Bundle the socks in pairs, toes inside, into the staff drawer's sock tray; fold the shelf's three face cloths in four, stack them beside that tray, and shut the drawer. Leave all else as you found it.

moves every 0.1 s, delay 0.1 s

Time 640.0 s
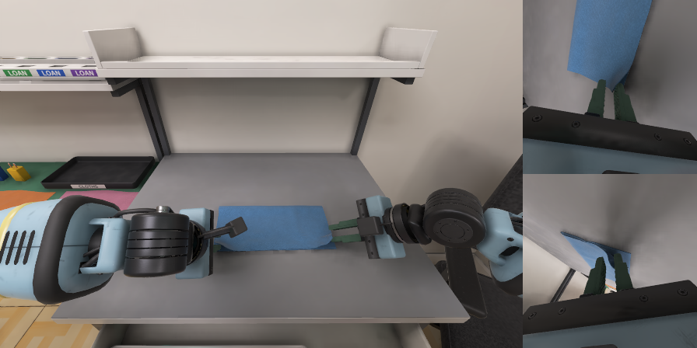C536 R541603327439569539506553415015e632570254 L476603323513578561505561421015e393557278 E500536

R507493487 L493490487
R510490487 L489489485e489490493
R511488487 L487488484
R511487489 L485487486
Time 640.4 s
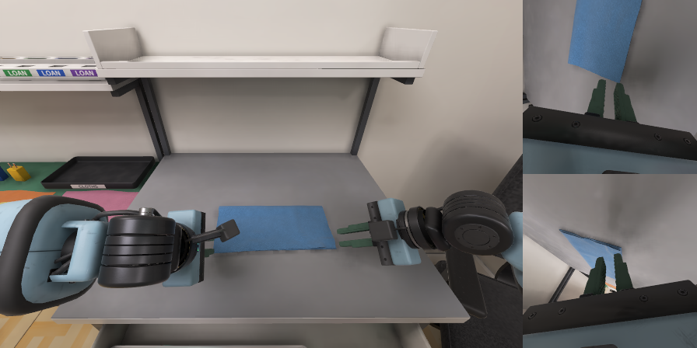C536 R544600322439569539506553415015e636567249 L474599318513579560505560420015e389555276 E500536

R511487492 L484486489
R509486496499500498500 L484486492497499499500
R507486498498499495500 L484485495494498498500
R506486500498499494500 L484485496493497497500
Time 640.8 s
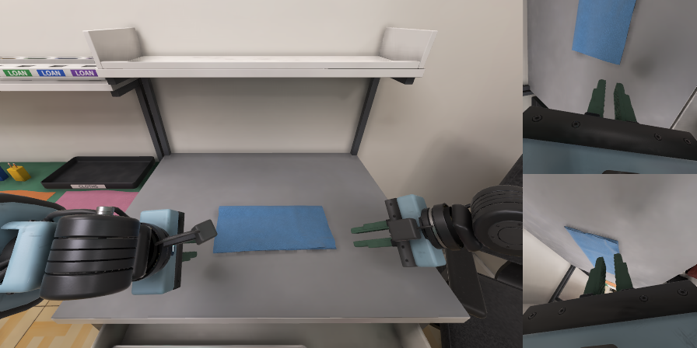C536 R548594318440570539507553415015e639563245 L467593313513580559506559419015e383551271 E500536

R505486501498499494500 L484484497493497497500
R504486501498499494500 L484484496492497497500
R504486502498499494500 L485483496492497497500
R503487503498499494500e495491511 L486484497493498497500
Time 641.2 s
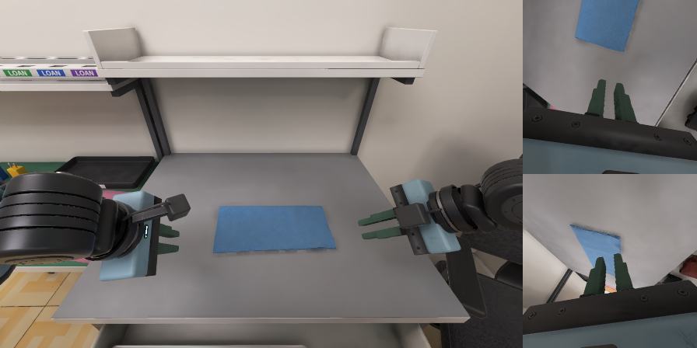C536 R551588318446576536513549414015e638561248 L460586311515585551512549414015e377547265 E500536

R502488504498499494500 L487485498494498498500
R501490503499499496500 L490487498495498498500
R501493503499499497500 L493491498496498498500
R501496502 L497495499
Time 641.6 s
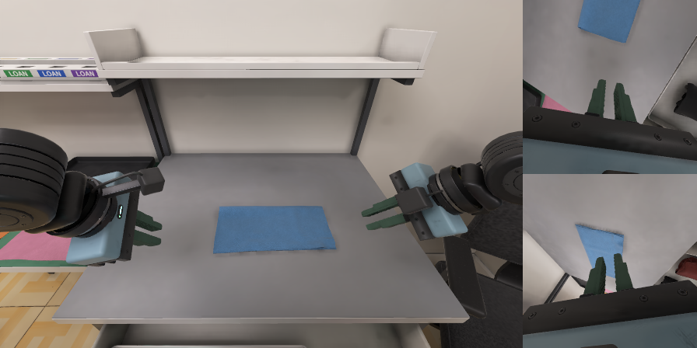C536 R552584320452581533518546413015e636558253 L455580310517589543517541410015e373544261 E500536

L499498500499500500500
R500500500
hold
R499500500 L499500500
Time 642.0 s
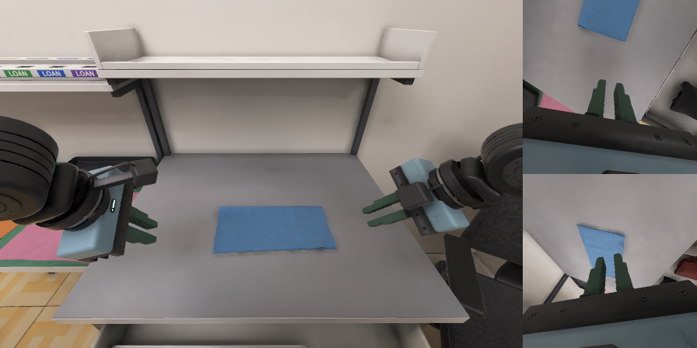C536 R552583320453582532519545413015e635558254 L454579309517589541518538409015e373544260 E500536

R494499501500498498500 L497500499
R489498502501496496503 L494499498
R482497504501494495500 L491498497500500501500
R477496505501493494500 L489497496499500501500
